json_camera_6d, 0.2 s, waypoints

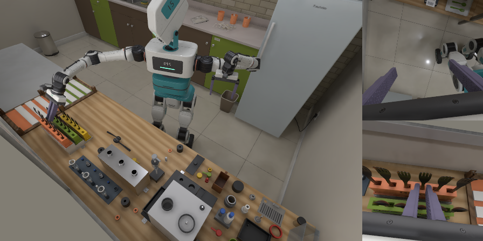R -788 -12 1081, -42 88 23, -79 -48 39, 15. L 262 -169 1171, -4 66 75, -97 -20 13, 128. Base. Camera 1016, 4 -66 -75
{"right": {"position": [-0.788, -0.012, 1.081], "rotation": [-0.448, 0.017, -0.894, -0.788, -0.479, 0.386], "gripper": 0.015}, "left": {"position": [0.262, -0.169, 1.171], "rotation": [-0.238, 0.719, -0.653, -0.971, -0.203, 0.130], "gripper": 0.128}, "base": [0.000, 0.000, 0.000]}

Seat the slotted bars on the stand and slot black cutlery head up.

{"right": {"position": [-0.768, -0.038, 1.069], "rotation": [-0.480, 0.028, -0.877, -0.766, -0.500, 0.403], "gripper": 0.015}, "left": {"position": [0.262, -0.169, 1.171], "rotation": [-0.238, 0.719, -0.653, -0.971, -0.203, 0.130], "gripper": 0.128}, "base": [0.000, 0.000, 0.000]}
